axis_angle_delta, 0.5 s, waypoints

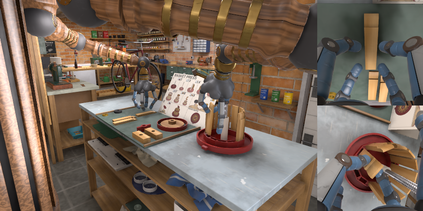R 611 -194 176, 26 41 -87, 84 -54 0, 8, tips 0 -13 178, 116 0 177, 1 15 178, -115 0 177. L 664 365 64, 0 0 -100, 67 -74 0, 56, tips 0 38 178, 38 0 179, 0 -38 179, -38 0 179. Base. Camera -117 -721 439, 61 74 -27, 77 -64 -2

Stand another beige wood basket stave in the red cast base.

right position: -0.2 -0.2 -1.2; rotation: 0.20 0.90 -0.39 1.3; gripper: 0.0; thumb: 0.0 1.2 -0.7; index: 0.0 0.0 0.0; middle: 0.0 -1.9 -1.2; ring: -0.1 0.0 0.0
left position: 0.0 -0.2 -3.5; rotation: 0.73 -0.11 -0.68 0.5; gripper: 5.7; thumb: 0.0 0.0 0.0; index: 0.0 0.0 0.0; middle: 0.0 0.0 -0.1; ring: 0.0 0.0 0.0
base: 0.0 0.0 0.0
